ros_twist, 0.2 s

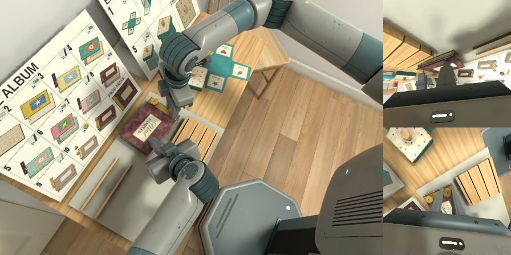R 596 -57 61, 0 0 -100, -81 58 0, 23. L 587 63 50, 65 -31 -70, 43 90 0, 0. Base. Camera 433 277 732, 11 -42 -90, -86 -50 13

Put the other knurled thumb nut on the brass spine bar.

right_twist: {linear: {x: 0.002, y: -0.001, z: -0.021}, angular: {x: 0.00, y: 0.00, z: 0.00}}
right_gripper: {position: 0.000}
left_twist: {linear: {x: 0.000, y: 0.000, z: 0.000}, angular: {x: 0.00, y: 0.00, z: 0.00}}
left_gripper: {position: 0.000}
cmd_vel: {linear: {x: 0.000, y: 0.000}, angular: {z: 0.00}}
